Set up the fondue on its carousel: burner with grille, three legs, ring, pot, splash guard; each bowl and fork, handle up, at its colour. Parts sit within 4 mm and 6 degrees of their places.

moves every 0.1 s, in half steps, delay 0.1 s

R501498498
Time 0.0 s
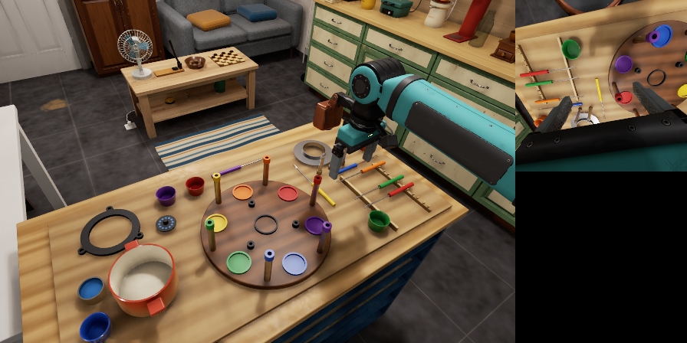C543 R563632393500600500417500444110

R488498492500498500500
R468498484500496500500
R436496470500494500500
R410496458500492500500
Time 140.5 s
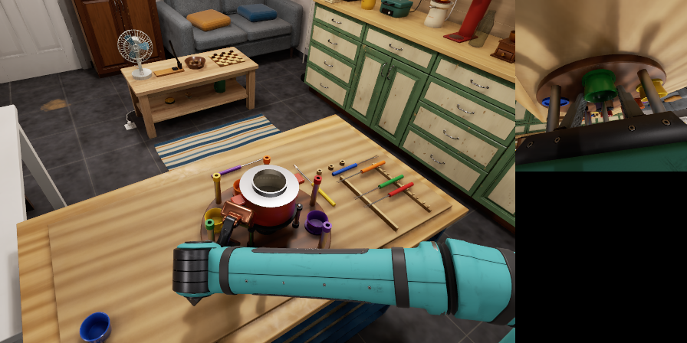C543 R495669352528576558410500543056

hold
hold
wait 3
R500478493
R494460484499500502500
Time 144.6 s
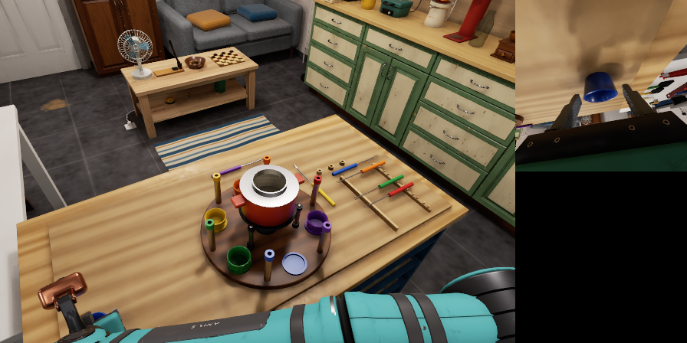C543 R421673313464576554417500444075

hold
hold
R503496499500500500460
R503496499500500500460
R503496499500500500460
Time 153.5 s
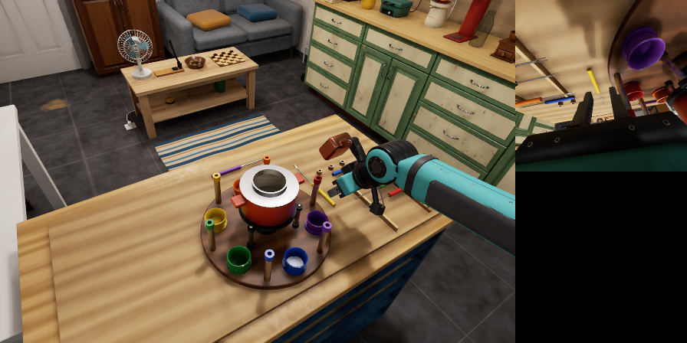C543 R560662403474586543414500448030

R499524545
R500512522
hold
hold
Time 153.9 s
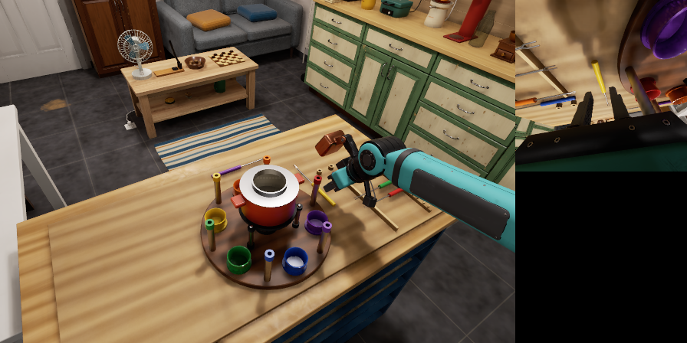C543 R560665409474587543414500448030

R501498498
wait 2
R501518498
R501540498
R501558498
R501560498
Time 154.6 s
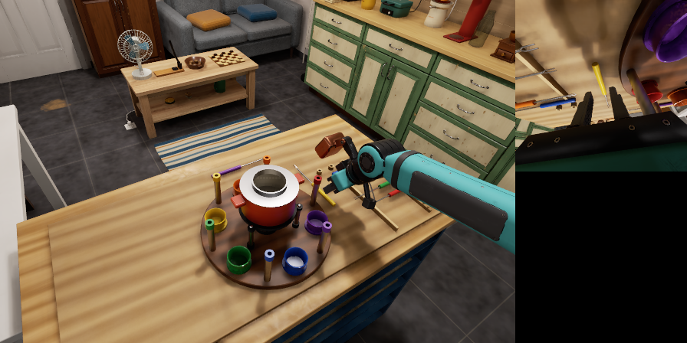C543 R560670409474587543414500448030

R502548497
R501530498
R501514498
hold
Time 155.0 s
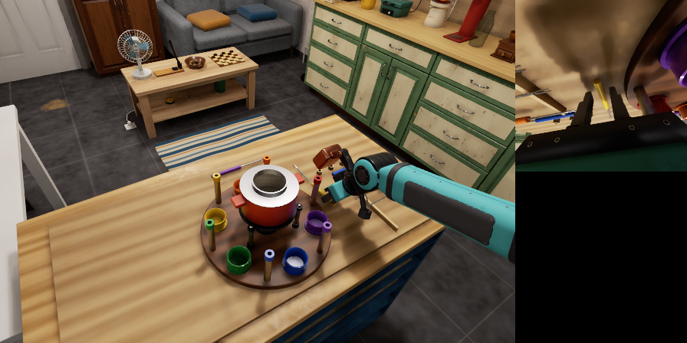C543 R560678409474587543414500448030

hold
R501496498
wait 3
R501498498500500500470
hold
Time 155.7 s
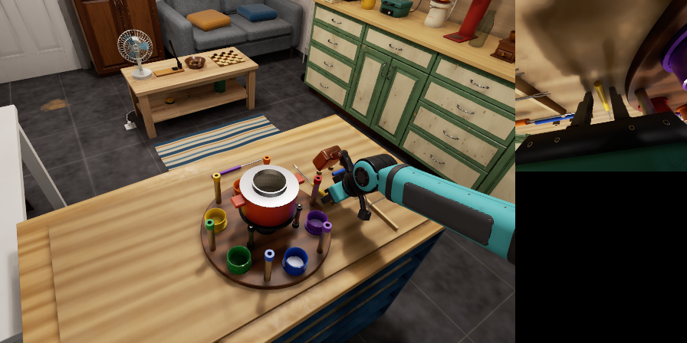C543 R560678409474587543414500448030

hold
hold
R499486497
R499462497500502500500
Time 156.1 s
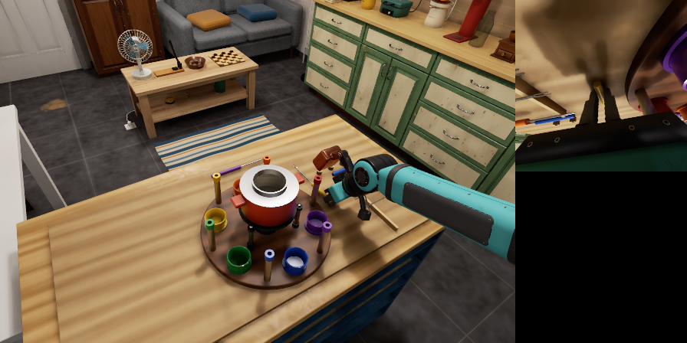C543 R560678409474587543414500448012

R497432493498504499500
R493404486495510497500
R485386476492514495500
R479376470488518492500
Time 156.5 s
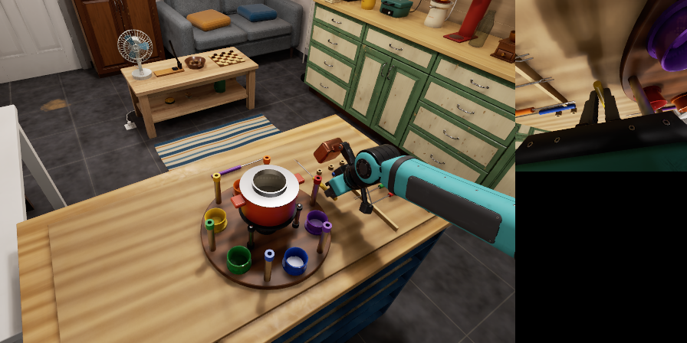C543 R559667408477588542413500451012

R474374466486522493500
R472372465486524493500
R469374463484526495500
R466374461483528494500
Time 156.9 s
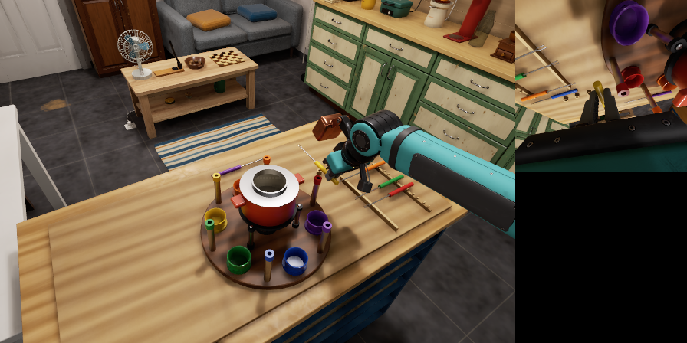C543 R554644402486592537407500464012

R461376460480530494500
R456378462477532495500
R450386463476536496500
R445400464475538498500
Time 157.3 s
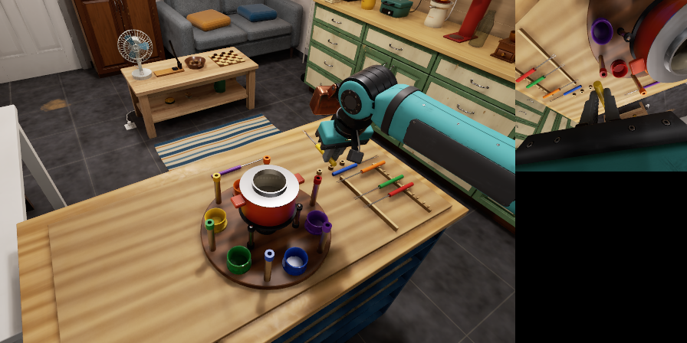C543 R547623395495596528402500482012

R438420467475538498500
R435440472474538500500
R432462477473538501500
R430478483472538503500
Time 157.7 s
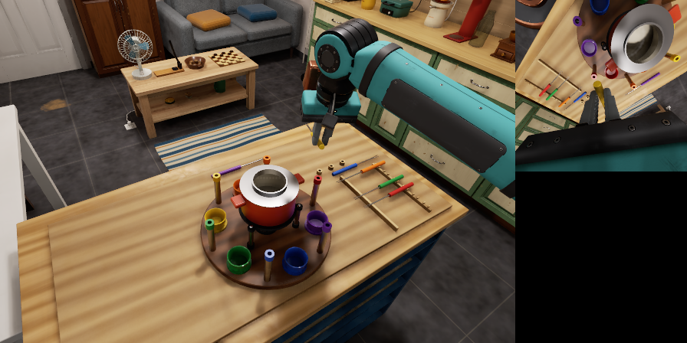C543 R537609390501599514400500506012

R427488488469536504500
R427490495467532507500
R428490501463530509500
R428488504464526512500
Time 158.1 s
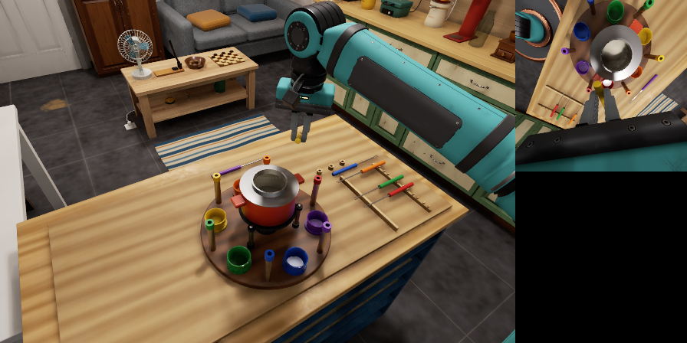C543 R523607389499600495404500527012

R429486506462524514500
R430484509461522515500
R430484512460522517500
R432482513461520520500
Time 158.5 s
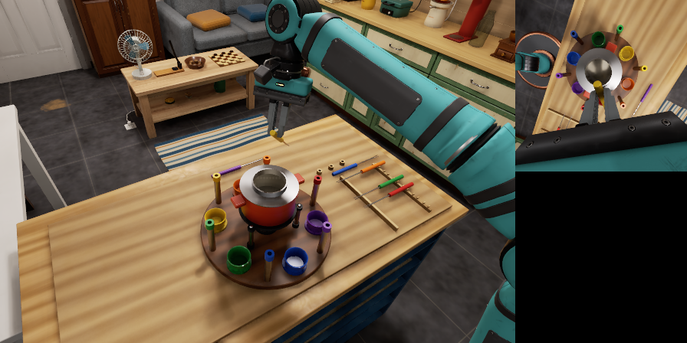C543 R511605390488596474409500541012

R432482516461520520500
R434480517461518523500
R433480518461518523500
R433480518462516525500
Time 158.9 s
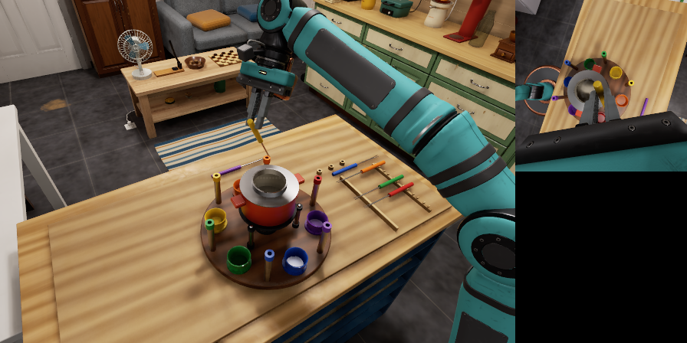C543 R498602393473585454414500552012

R435476520462516525500
R434478521464516526500
R437478523464516526500
R439484524465516528500
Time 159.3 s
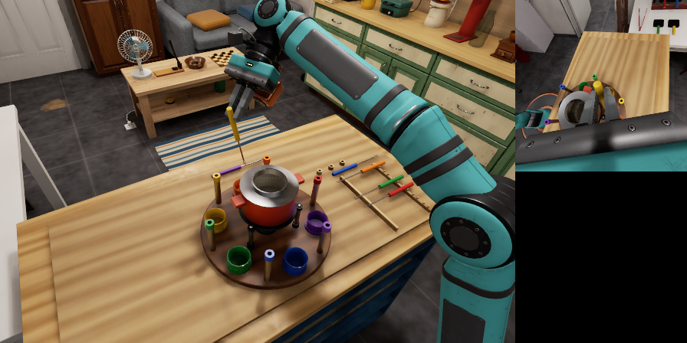C543 R486598397456567441420500560012

R449498519470512524500
R465520513480508516500
R482528505490504508500
R494520501
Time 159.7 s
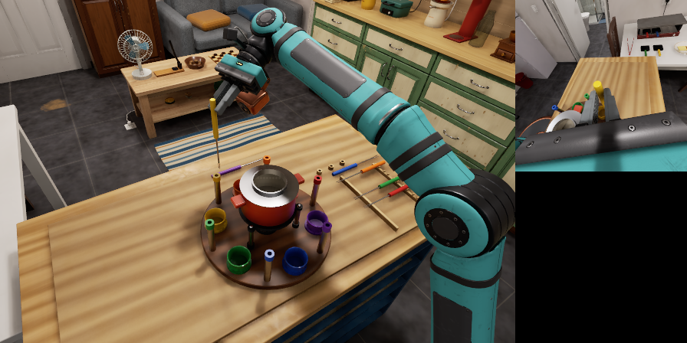C543 R478599401444551434424500565012

hold
R501500498
hold
hold
hold
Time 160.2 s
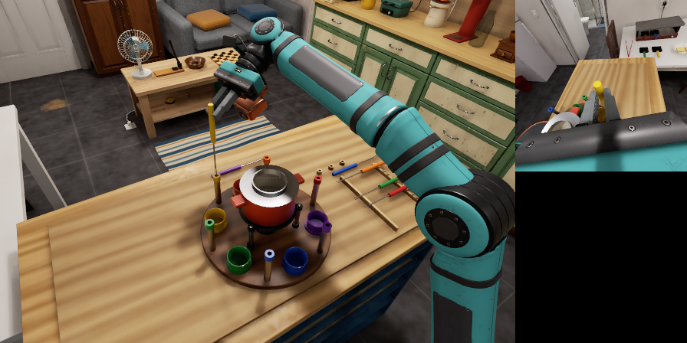C543 R477601401444550434424500565012

hold
R502500497
R502504497
R502508497
R503510499
R503510499
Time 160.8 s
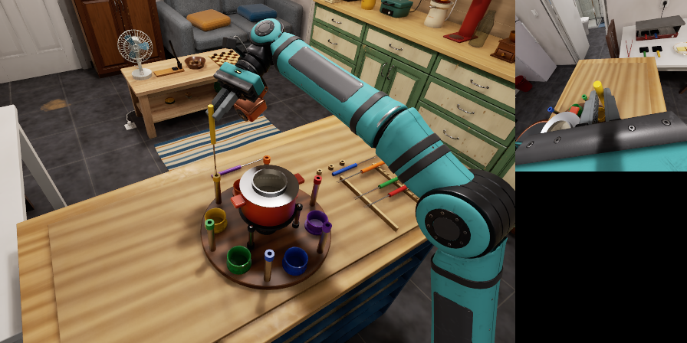C543 R477603401444550434424500565012

R503510499
R502510497
R502508497
hold
